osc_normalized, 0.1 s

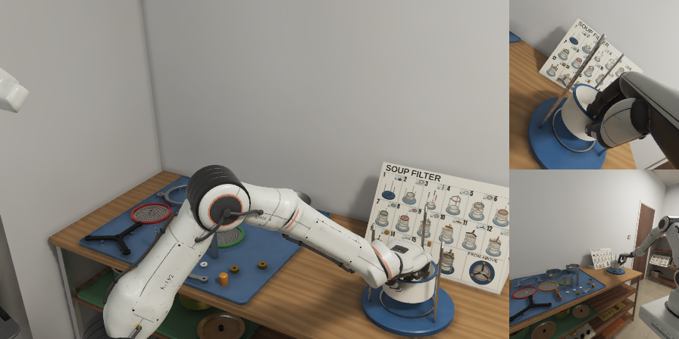R 780 -178 123, 35 7 -94, 92 15 35, 0, tips 20 56 176, 35 75 178, 8 76 178, -14 61 80, -31 59 72. Base. Camera -316 -809 1036, 62 66 -42, 71 -70 -4

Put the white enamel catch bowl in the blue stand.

[0.001, -0.001, -0.056, 0.000, 0.000, 0.000, 1.00, 0.000, 0.000, 0.000, 0.000, 0.000, 0.000, 0.000, 0.000, 0.000, 0.000, 0.000, 0.000, 0.000, 0.000, 0.000, 0.000, 0.000, 0.000]
